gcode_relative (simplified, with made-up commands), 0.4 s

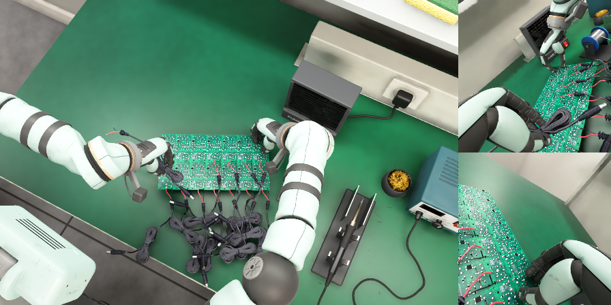R 736 -202 32, -15 10 -98, 57 82 0, 15, tips 12 25 104, 18 53 105, 3 54 105. L 569 -55 107, -3 -19 -98, -99 13 1, 9, tips 13 -26 105, 18 -47 106, 4 -48 105. Camera 341 -314 1040, 32 15 -94, 46 -89 1

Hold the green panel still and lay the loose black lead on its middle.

T1 G91 G1 X0.0 Y-0.4 Z-0.1 A0.0 B0.0 C0.0 S20.0
T1 M100 (thumb) 0.3 -0.9 0.5
T2 G91 G1 X29.1 Y-17.8 Z-1.0 A-0.1 B-0.1 C16.1 S0.0
